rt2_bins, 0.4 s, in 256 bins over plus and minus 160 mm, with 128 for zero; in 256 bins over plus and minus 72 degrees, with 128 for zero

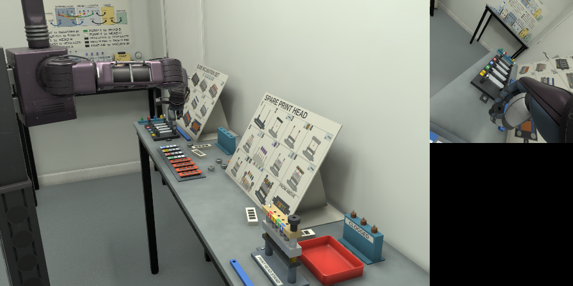R 537 94 72, 1 0 -100, 32 95 0, 17, tips 13 23 104, 20 52 106, 6 52 106, -8 34 51, -17 32 46. Base. Camera -210 -1372 559, 51 79 -33, 83 -55 -3

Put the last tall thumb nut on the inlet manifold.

0 128 129 169 128 128 157 251 129 130 128 128 127 128 128 128 128 128 128 126 128 128 127 128 128 128
